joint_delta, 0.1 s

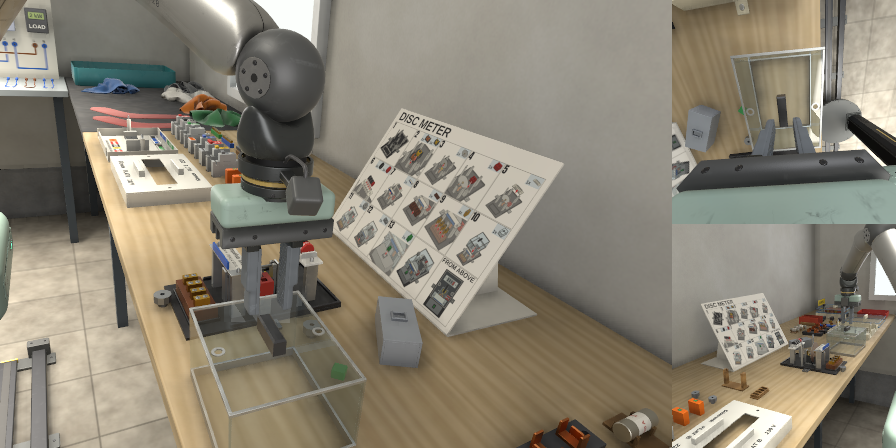R joints 34 33 -24 87 14 63 33, 405 -432 145, 0 0 -100, -100 5 0, 25. Torso joints 469. Base. Camera 229 -834 414, 49 79 -38, 87 -49 10

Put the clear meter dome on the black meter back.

R509510500483503505495500 B500500500
